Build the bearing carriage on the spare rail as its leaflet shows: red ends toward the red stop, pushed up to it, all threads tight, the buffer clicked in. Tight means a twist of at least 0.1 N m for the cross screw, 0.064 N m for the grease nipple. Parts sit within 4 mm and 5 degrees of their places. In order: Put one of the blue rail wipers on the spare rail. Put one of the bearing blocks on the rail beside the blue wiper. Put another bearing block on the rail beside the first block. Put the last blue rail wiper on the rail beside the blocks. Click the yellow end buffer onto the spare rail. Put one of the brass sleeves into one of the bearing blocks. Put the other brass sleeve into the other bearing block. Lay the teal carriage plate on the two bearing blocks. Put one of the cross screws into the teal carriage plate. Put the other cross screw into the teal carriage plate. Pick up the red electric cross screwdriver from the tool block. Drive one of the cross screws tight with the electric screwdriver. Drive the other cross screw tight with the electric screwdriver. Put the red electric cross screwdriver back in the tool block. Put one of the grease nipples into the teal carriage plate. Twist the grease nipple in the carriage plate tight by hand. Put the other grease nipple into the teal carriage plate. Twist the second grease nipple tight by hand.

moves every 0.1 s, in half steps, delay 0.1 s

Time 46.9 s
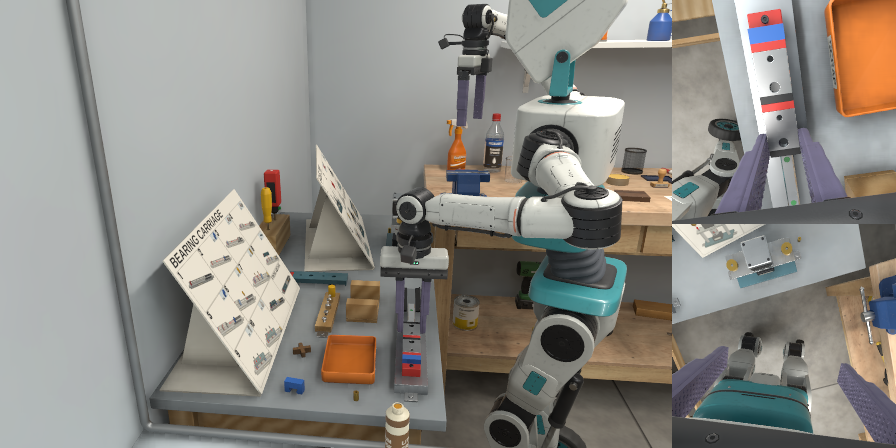C520 R592563619500600500552500585128e643510673 L539648489500600500401500512035e602573450

hold
hold
hold
hold
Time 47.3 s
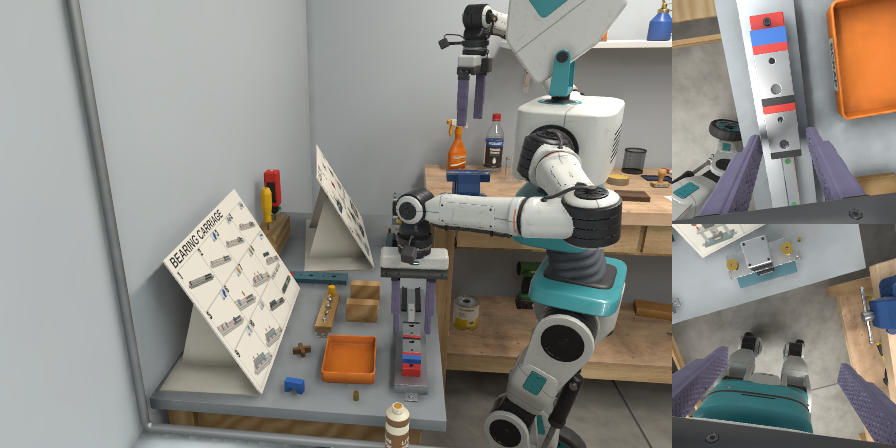C520 R592563619500600500552500585128e643510673 L539648489500600500401500512052e602573449

hold
L501480501
L496462499500502500504
L472458483499504501500e486506503
L445464467499504501500
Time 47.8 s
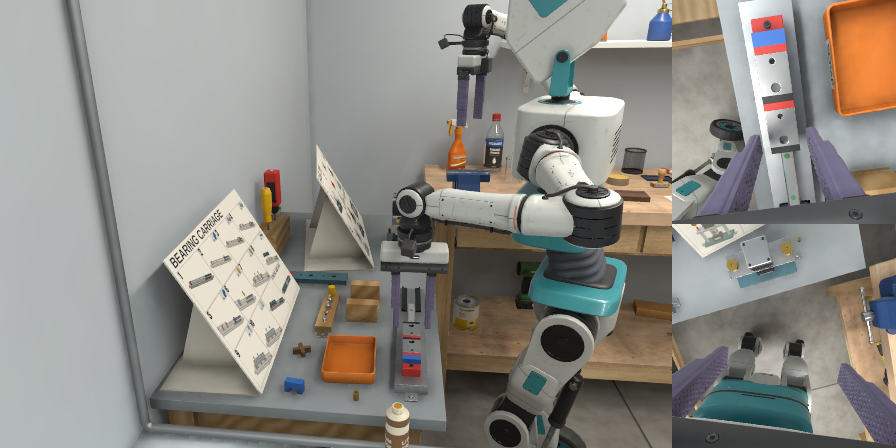C520 R592563619500600500552500585128e643509673 L538643488500600500401500513053e601574450

L427478456497506500500
L419492450497508500500
L415500449496508501500
L413504448496508501500e440492516
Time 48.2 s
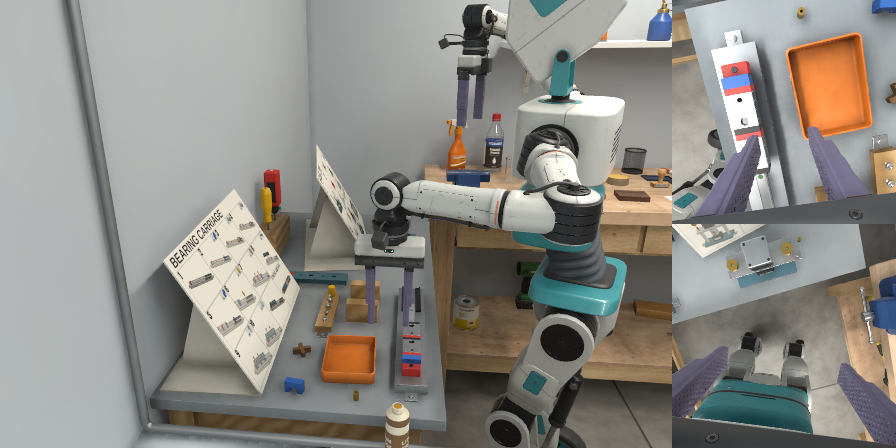C520 R592563619500600500552500585128e643509673 L521638479500600498402500518056e589571452

L413508448496508501500e439494520
L415508446494508503500e439490523
L415506446494508503500e436488529
L416508448494508503500
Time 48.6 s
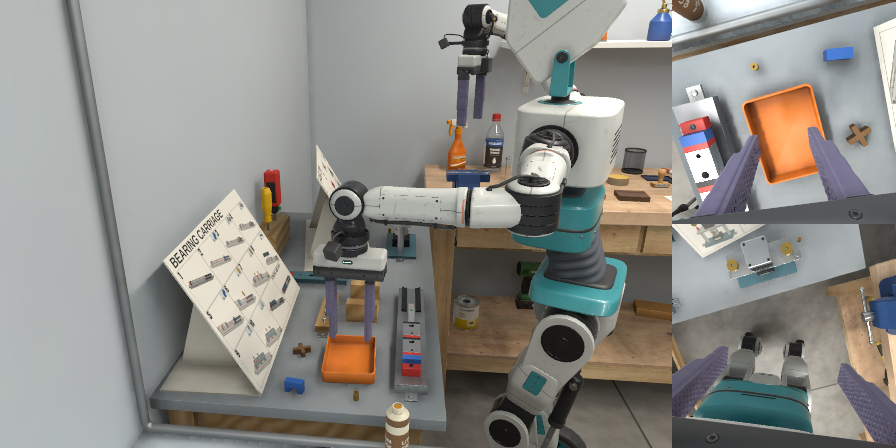C520 R592563619500600500552500585128e643510673 L502640467499600496403500524056e574569457

L415510449494508503500
L420514452496506501500
L443520464497504503500
L466524477
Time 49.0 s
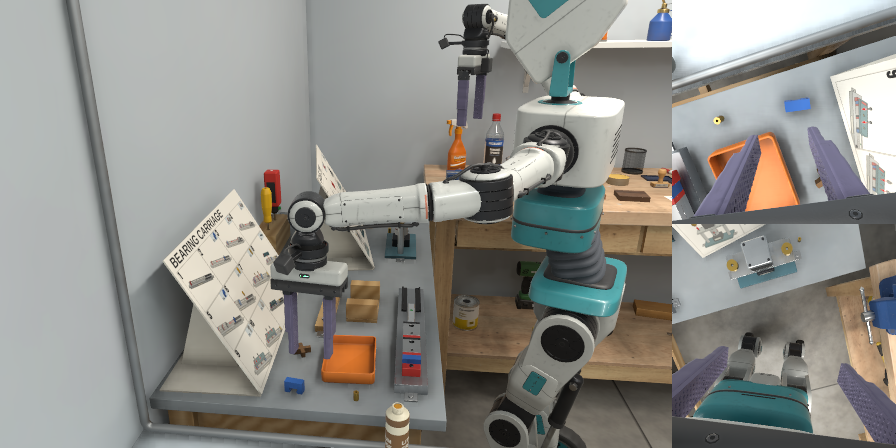C520 R592563619500600500552500585128e643510673 L485642457499600494404501529056e559568468

L485516487497502503500
hold
hold
L500500500
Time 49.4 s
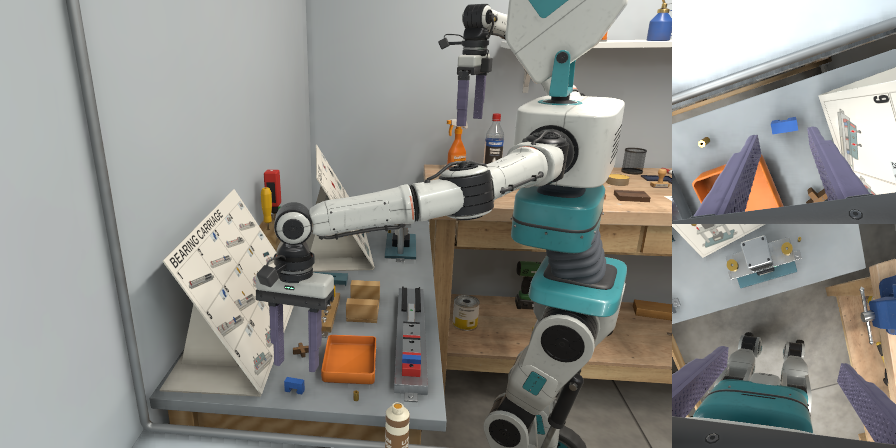C520 R592563619500600500552500585128e643510672 L482645455498600493405500530056e557568470

L500504500
L497520497500498500500
L496536496500496500500
L496542499
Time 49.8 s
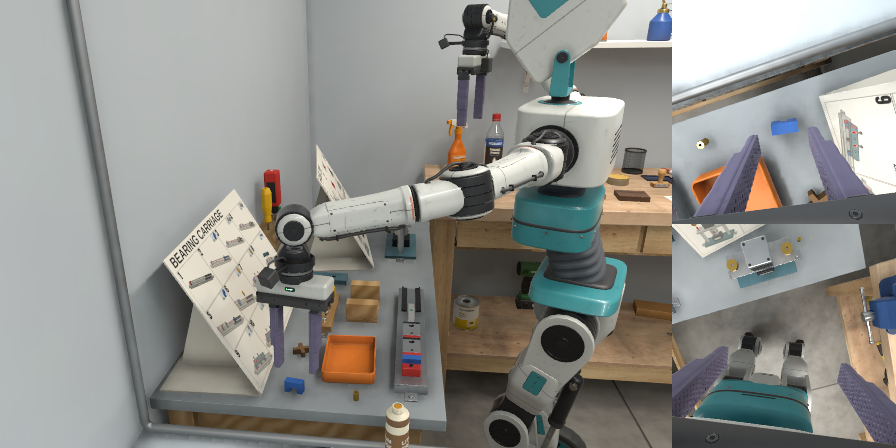C520 R592563619500600500552500585128e643510672 L482648454498600493404500529056e556569471

L497538500
L499522499
L500506500
hold
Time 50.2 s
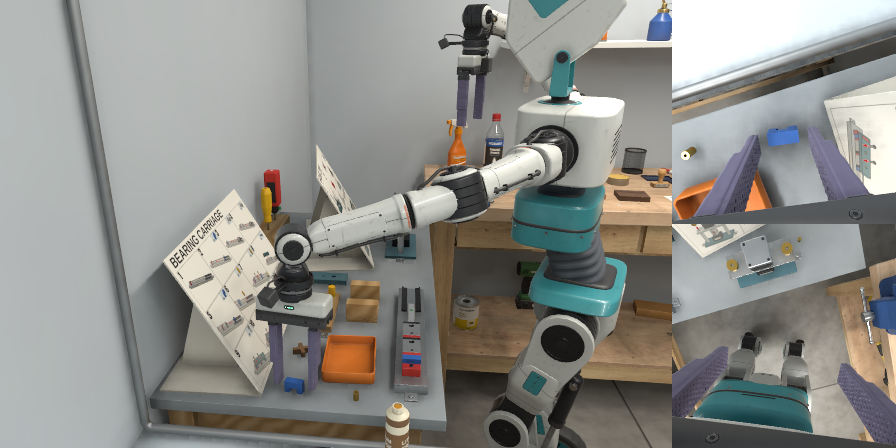C520 R592563619500600500552500585128e643510672 L481654454498600493404500528056e555570472

L500498500500498500460
L500500500500498500460
L500500500500500500460
hold
